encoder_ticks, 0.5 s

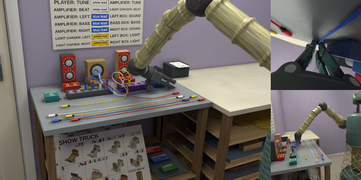R joints 126 4 -13 83 -51 -77 -44, 748 -549 31, -44 -76 -47, 86 -50 0, 11. Torso joints 525. Base. Camera 131 739 503, 51 -79 -34, -83 -55 3
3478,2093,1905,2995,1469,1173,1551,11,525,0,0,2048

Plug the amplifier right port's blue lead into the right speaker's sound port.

3495,2090,1907,2992,1478,1164,1543,0,525,0,0,2048
